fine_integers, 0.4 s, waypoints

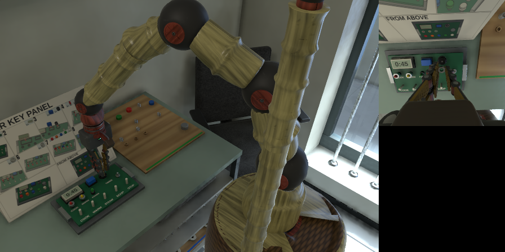R 564 210 81, 0 -1 -100, 1 -100 1, 16. Base. Camera -213 612 946, 53 -57 -63, -72 -70 2
56401,20994,8118,31354,90,-10,1590,0,0,0

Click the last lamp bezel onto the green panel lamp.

54304,25943,8140,31114,4100,-34,890,9,-6,0
